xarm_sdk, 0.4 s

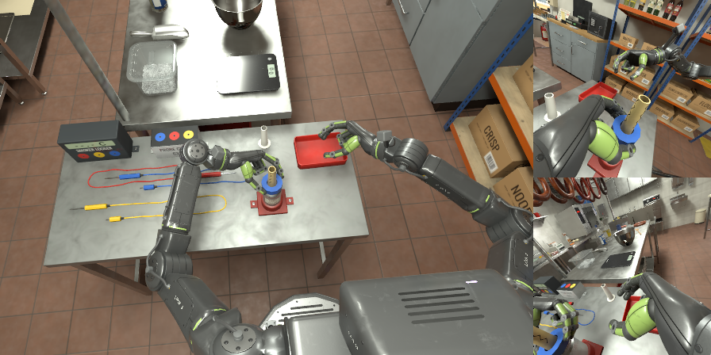R 544 -34 185, 1 83 -56, 100 -1 1, 45, tips 15 17 124, 24 77 126, 6 77 125, -10 40 66, -22 39 59. L 465 127 143, -61 -54 -58, -67 74 1, 50, tips 15 -14 124, 24 -78 125, 7 -79 125, -10 -40 61, -21 -40 56. Base. Camera 66 168 995, 44 -3 -90, -10 -99 -1
right.set_servo_cartesian([544.0, -34.4, 184.7, 179.1, -55.8, 90.1])
right.set_gripper_position(401)
right.move_thumb(15.1, 16.5, 124.4)
right.move_index(23.6, 76.7, 125.8)
right.move_middle(6.1, 77.0, 125.3)
right.move_ring(-9.8, 40.1, 65.9)
right.move_little(-21.5, 39.2, 59.4)
left.set_servo_cartesian([465.2, 127.4, 143.5, 179.5, -54.6, -137.7])
left.set_gripper_position(440)
left.move_thumb(15.0, -14.3, 124.4)
left.move_index(23.7, -78.5, 125.2)
left.move_middle(6.6, -79.5, 125.4)
left.move_ring(-9.6, -39.9, 61.1)
left.move_little(-21.1, -39.6, 55.5)
base.move(0.0, 0.0, 0.0)

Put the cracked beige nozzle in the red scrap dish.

right.set_servo_cartesian([543.2, -33.8, 185.2, 179.1, -55.8, 90.2])
right.set_gripper_position(400)
right.move_thumb(15.3, 16.8, 124.5)
right.move_index(23.6, 76.8, 125.8)
right.move_middle(6.0, 77.2, 125.4)
right.move_ring(-9.8, 40.5, 65.9)
right.move_little(-21.2, 39.6, 59.3)
left.set_servo_cartesian([464.0, 129.5, 142.3, 179.3, -54.5, -101.7])
left.set_gripper_position(311)
left.move_thumb(18.7, -57.0, 110.3)
left.move_index(21.7, -55.6, 120.2)
left.move_middle(6.0, -56.6, 118.4)
left.move_ring(-9.5, -41.0, 56.6)
left.move_little(-20.8, -40.4, 52.3)
base.move(-0.1, 0.0, 0.0)
